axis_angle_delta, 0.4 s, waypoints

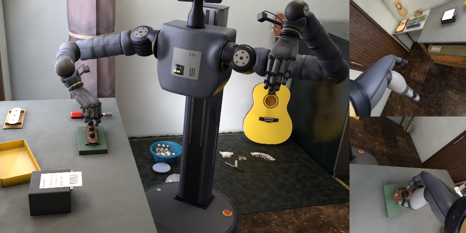R 431 -235 64, 0 0 -100, 0 100 0, 20, tips 15 22 124, 15 71 125, 6 43 74, -10 40 66, -21 39 60. L 374 410 346, 0 0 -100, -100 0 0, 96, tips 15 12 123, 21 -106 124, 4 -106 125, -13 -107 122, -28 -104 102. Camera 1607 669 740, -83 -39 -40, -45 89 6

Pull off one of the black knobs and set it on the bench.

right position: 0.1 0.0 -0.2; rotation: 0.00 -0.99 -0.16 0.1; gripper: 1.3; thumb: 0.0 0.4 0.0; index: 0.0 -0.4 0.0; middle: 0.0 0.0 0.0; ring: 0.0 0.0 -0.1; little: 0.1 0.0 0.0
left position: 0.0 0.0 0.0; rotation: 0.08 -0.04 1.00 0.1
